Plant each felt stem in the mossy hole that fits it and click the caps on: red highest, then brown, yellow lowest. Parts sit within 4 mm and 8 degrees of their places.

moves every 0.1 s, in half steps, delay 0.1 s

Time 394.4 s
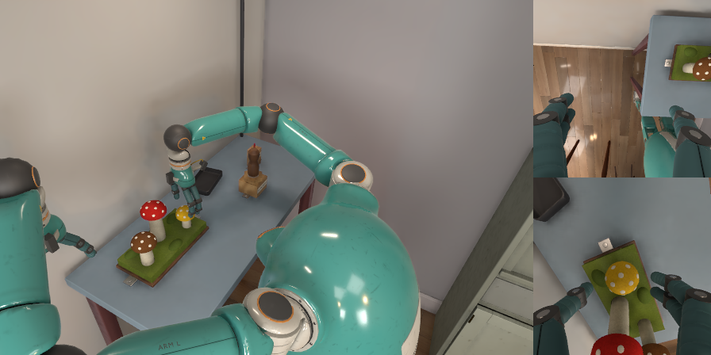C538 R449685453499600501567501425079t500451646i512547646m488547647e512632493 L409652354500600500548500587126t500575645i512426647m488426647e443623294

R524406485499500497500
R529414484
R532428483
R528456486498500499500
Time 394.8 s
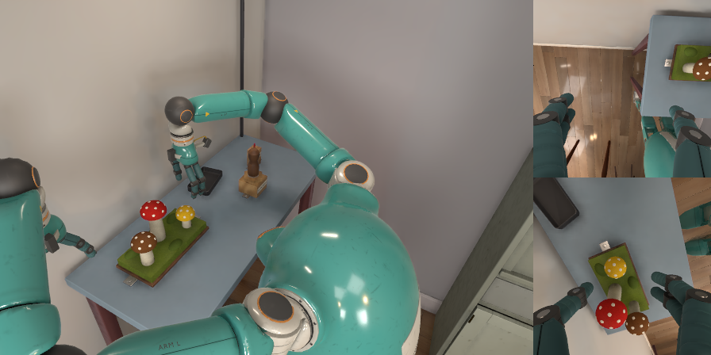C538 R454664450500600501567501425080t500451646i512548646m488548647e515622491 L409652354500600500548500587126t500575645i512426647m488426647e443623294

R519484490
R509498496
hold
hold
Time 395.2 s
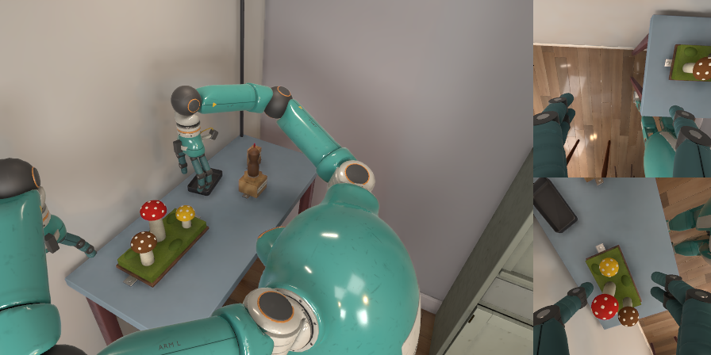C538 R458660448500600500567500425080t500451646i512548646m488548647e516621491 L409652354500600500548500587126t500575645i512426647m488426647e443623294

hold
hold
hold
hold
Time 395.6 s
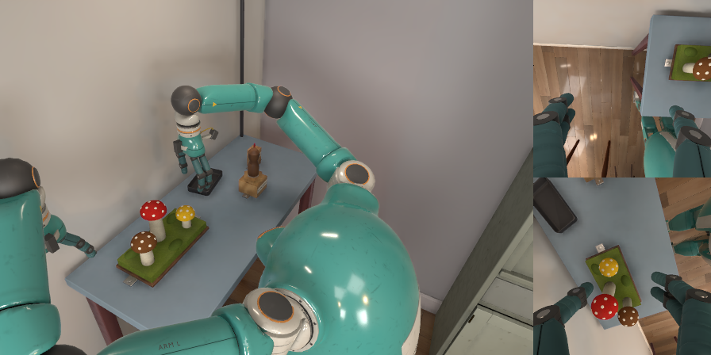C538 R458660448500600500567500425080t500451646i512548646m488548647e516621491 L409652354500600500549500587126t500575645i512426647m488426647e443623294

hold
hold
hold
hold
